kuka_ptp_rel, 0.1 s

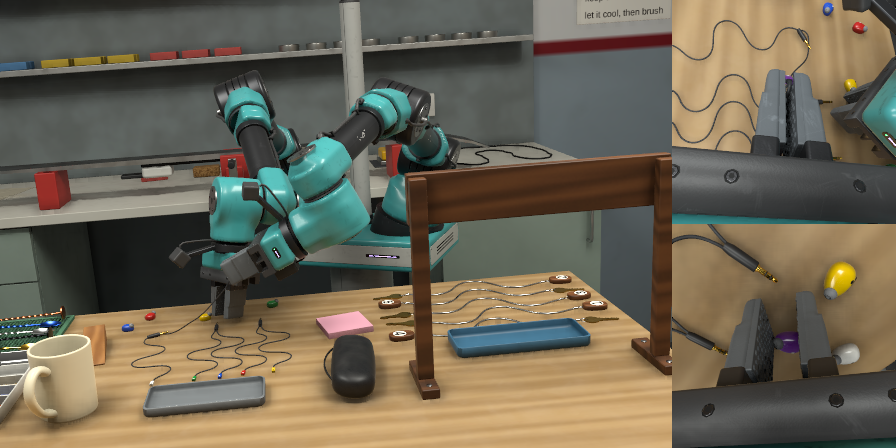R joints -26 69 62 -33 54 62, 785 73 19, 19 -7 -98, -28 -96 1, 20. L joints 2 63 42 47 63 87, 868 146 121, 31 -84 -44, -94 -35 0, 4. Camera 1865 781 466, -89 -40 -23, -40 91 -7

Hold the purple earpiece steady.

R: PTP_REL {A1 0.06, A2 0.60, A3 -2.88, A4 2.99, A5 3.17, A6 -1.18}
R: GRIP(0.0)
L: GRIP(0.4)
